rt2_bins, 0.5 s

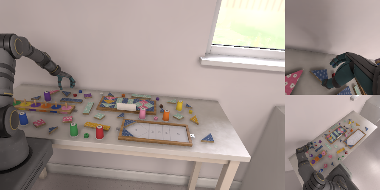R 592 2 48, 0 0 -100, 66 -75 0, 46, tips 12 10 105, 20 68 105, 5 69 106. Base. Camera -437 -468 567, 89 1 -46, 5 -100 7

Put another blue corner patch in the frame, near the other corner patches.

0 128 127 127 128 128 128 111 128 128 128 128 128 128 128 128 128 128 128 128
